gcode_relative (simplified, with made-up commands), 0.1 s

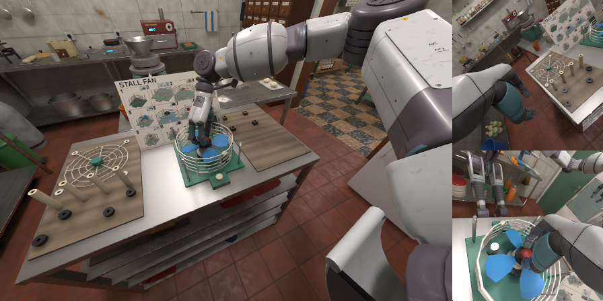R 660 -223 111, -1 1 -100, -56 83 1, 26, tips 19 34 153, 32 79 154, 5 81 155. L 620 439 284, 1 -1 -100, -93 38 -1, 18, tips 21 -31 153, 23 -84 155, 9 -54 93. Base. Head -33 45. Camera 225 -44 496, 60 -39 -70, -54 -84 0

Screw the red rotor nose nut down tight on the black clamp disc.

T1 G91 G1 X0.0 Y0.0 Z0.0 A0.0 B0.0 C0.0 S29.0
T1 M100 (thumb) 0.7 -3.4 0.5
T1 M100 (index) -0.4 3.9 0.2
T1 M100 (middle) 0.0 2.8 0.0
T2 G91 G1 X0.0 Y0.0 Z0.0 A0.0 B0.0 C0.0 S17.9
